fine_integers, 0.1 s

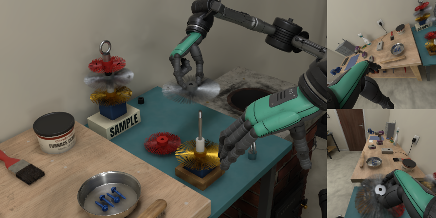R 559 -55 259, -33 41 -85, 78 62 0, 13, tips 15 31 124, 15 74 125, 7 45 62, -10 43 56, -22 42 51. L 362 404 385, 0 0 -100, -100 0 0, 96, tips 15 12 123, 21 -106 124, 4 -106 125, -13 -107 122, -28 -104 102. Base. Camera 379 930 793, 22 -82 -52, -97 -23 -5
55930,-5546,25870,-11404,-23653,-3243,1337,1547,3103,12389,1517,7402,12511,667,4478,6232,-993,4323,5594,-2185,4167,5126,36179,40355,38465,22199,-22195,24,9600,1508,1202,12308,2108,-10567,12423,399,-10621,12529,-1253,-10690,12154,-2813,-10438,10221,0,0,0

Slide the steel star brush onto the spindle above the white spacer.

53764,-1091,26259,-10302,-24081,-2925,0,1717,4612,11899,1708,5862,12202,664,4480,6223,-1002,4344,5560,-2149,4167,5131,36130,40330,38515,22199,-22199,25,9600,1508,1202,12308,2108,-10567,12423,399,-10621,12529,-1253,-10690,12154,-2813,-10438,10221,6,-2,0
